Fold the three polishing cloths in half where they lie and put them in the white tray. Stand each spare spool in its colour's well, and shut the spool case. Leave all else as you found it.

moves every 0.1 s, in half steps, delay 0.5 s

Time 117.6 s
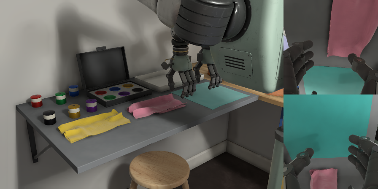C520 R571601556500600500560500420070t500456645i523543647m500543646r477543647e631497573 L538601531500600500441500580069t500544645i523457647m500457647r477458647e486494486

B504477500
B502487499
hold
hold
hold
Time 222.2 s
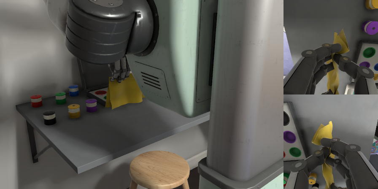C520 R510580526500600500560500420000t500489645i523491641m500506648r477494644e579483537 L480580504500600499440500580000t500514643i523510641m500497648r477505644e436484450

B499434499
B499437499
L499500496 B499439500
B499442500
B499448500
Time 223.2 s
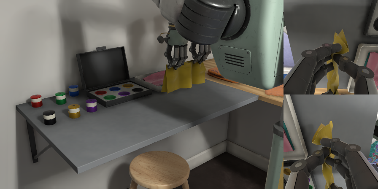C520 R564580566500600500560500420000t500489645i523491641m500506648r477494644e633483577 L535579545500600499440500580000t500514643i523510641m500497648r477505644e491484491

hold
B506499500
B517501500
B529500500
B535499500
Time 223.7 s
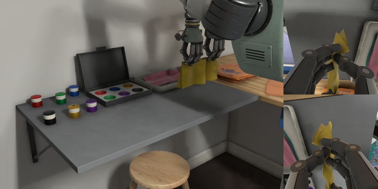C520 R580580578500600500560500420000t500489645i523491641m500506648r477494644e649483589 L551580557500600499440500580000t500514643i523510641m500497648r477505644e507484502

L498506504500500500500 B533499500
B524500500
hold
hold
hold
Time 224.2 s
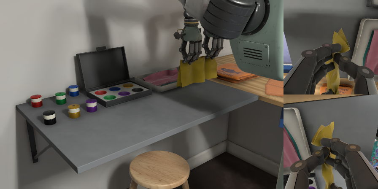C520 R579579582500600500560500420000t500489645i523491641m500506648r477494644e646483595 L550579560500600500440500580000t500514643i523510641m500497648r477505644e504484509

hold
hold
hold
hold
hold
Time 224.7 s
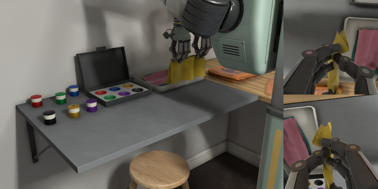C520 R570580594500600499560499420000t500489645i523491641m500506648r477494644e641483604 L541580573500600499440501580000t500514643i523510641m500497648r477505644e497483517

hold
hold
hold
hold
hold
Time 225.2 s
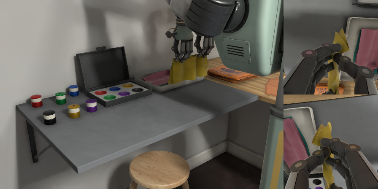C520 R571580592500600500560500420000t500489645i523491641m500506648r477494644e641483603 L542579571500600500440500580000t500514643i523510641m500497648r477505644e498483516

hold
hold
hold
hold
hold
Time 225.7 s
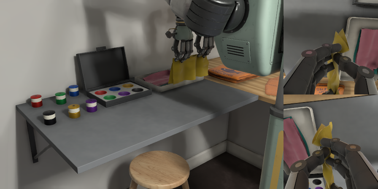C520 R571580592500600500560500420000t500489645i523491641m500506648r477494644e641483603 L542579571500600500441500580000t500514643i523510641m500497648r477505644e498483516

R501512499 L501512499
R501524499 L501524499
R501532501 L500530503
R500530506 L497530506
R496526510 L494528508
R491522514 L488522514
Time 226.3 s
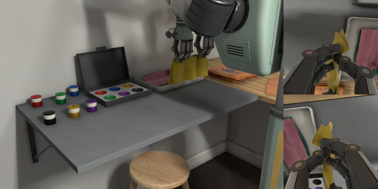C520 R571580592500600500560500420000t500489645i523491641m500506648r477494644e641483603 L542580571500600500440500580000t500514643i523510641m500497648r477505644e498483516

R485518525 L482516525
R479512533 L477512533
R474508539 L472510537
R469508540 L469508540
R468512542e459504498 L465510542
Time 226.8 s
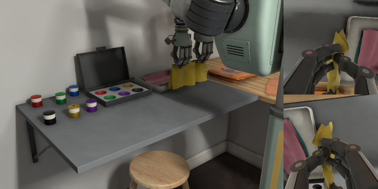C520 R570587594500600500560500420000t500489645i523491641m500506648r477494644e639487605 L541587573500600500440500580000t500514643i523510641m500497648r477505644e498488519

R469514543 L466512543
R469516543 L468518542
R471522542 L469522540
R471526539 L469526537
R472528537 L469528537
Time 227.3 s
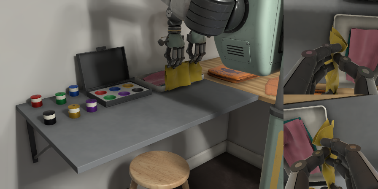C520 R563590604500600499560499420000t500489645i523491641m500506648r477494644e633489606 L534590583500600500440500580000t500514643i523510641m500497648r477505644e501491522

R474530536 L472532535
R475532535 L474532533
R477534533 L474532530
R478534529 L477532528
R482528525 L481530524
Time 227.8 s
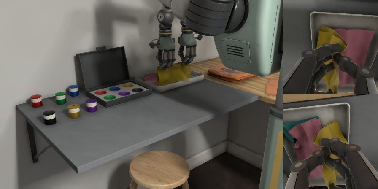C520 R554596616500600499560499420000t500489645i523491641m500506648r477494644e624492605 L525596595500600499440500580000t500514643i523510641m500497648r477505644e506496526

R485526522 L481528521
R487522518e468530495 L484524515
R491520514e472534496 L490520510
R494516508 L493516507
R497512506 L496512501
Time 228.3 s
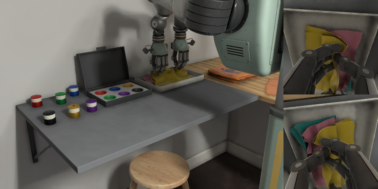C520 R548604625500600499560499420000t500489645i523491641m500506648r477494644e614499605 L519603604500600500441500580000t500514643i523510641m500497648r477505644e513505532

R500506503
L500502494
hold
hold
hold
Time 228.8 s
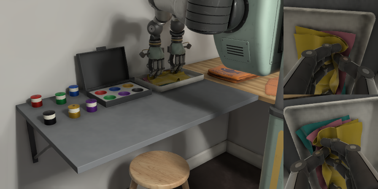C520 R544610630500600499560500420000t500489645i523491641m500506648r477494644e609505604 L515609609500600500441500580000t500514643i523510641m500497648r477505644e519513535

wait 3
R501502499506500503500 L499504493506498503500
R499504501511500506500 L497506494510498507500e478506494
R500506500514500509500 L497506494512500510500
R503504500512500510500 L502506496512500510500
R503502500508500506500 L500500497508500506500
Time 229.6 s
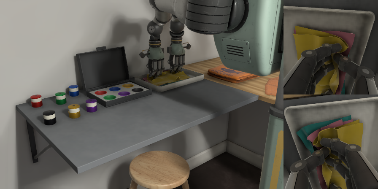C520 R544610630500600500560500420000t500489645i523491641m500506648r477494644e608506604 L515610610500600500441500580000t500514643i523510641m500497648r477505644e520513536

hold
R503502497501502501500
R503502497
R503502497500500500500
hold
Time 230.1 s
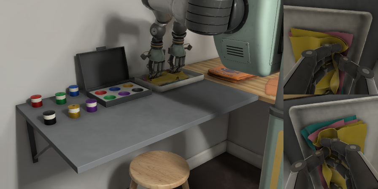C520 R543611631493599509560511421000t500489645i523491641m500506648r477494644e613505606 L514611610493599509441488580000t500514643i523510641m500497648r477505644e513512533

Rm500482492 L502502496501500501500t500481491i500501500
R503502500504500504500t500515492i500507502m500489495r500501499 L500502497506500503500t500487494i500493502m500508495r500499499
R501500501510500507500t500501498i500519505m500503498r500514502 L500500497508500506500t500498499i500485504m500494498r500486502
R500498500511500509500t500491500i500524505m500512499r500518502 L499498499511498509500t500507501i500472505m500484499r500477502
R499498501511500509500t500488501i500518503m500514499r500523502 L497498500513500507500t500510503i500476504r500480502
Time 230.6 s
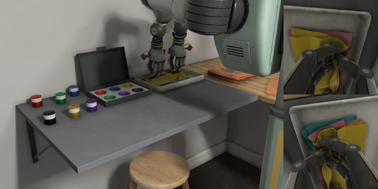C520 R543611631493599510560512421000t500489645i523491641m500506648r477494644e614505606 L514611610493599510441488580000t500514643i523510641m500497648r477505644e512511533

R497498503510500507500i500514502 L499498501511500506500t500509502i500484502m500488500r500486501
R497496503508500506500t500494501m500505500r500509501 L497498503508500506500m500495500
R496496504507500504500t500498500 L498496504506500506500t500502500r500498500
R496494504 L496494504
R496490504501500501500 L496490504501500501500
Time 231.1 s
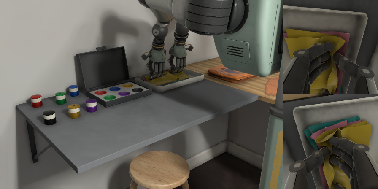C520 R543611632488598516559520422009t500486644i523509645m500512647r477507645e617505607 L514610611488598516441480578010t500515643i523491646m500488646r477489646e510510531

R497488503i500501500 L496488501
R500484500 L500482500
R501478499 L502478496
R504474493 L504476490
R510474488 L509474486
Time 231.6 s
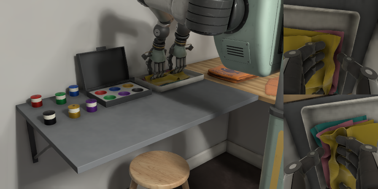C520 R541609633484596522558527423024t500479645i523519647m500520647r477519646e619505607 L512609612484596522442473577024t500522645i523480647m500480646r477480646e508508530

R513476482 L513474482
R515480478 L513480479
R510488485 L510490485
hold
hold
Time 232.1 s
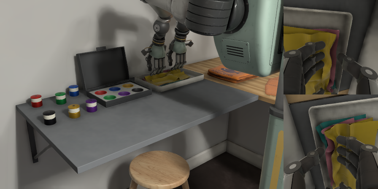C520 R541604634483596522558528423024t500479645i523520647m500520647r477519647e621502607 L512604612483596522443473577024t500522645i523480647m500480646r477480646e507505529

hold
hold
hold
L502500496
R502500496
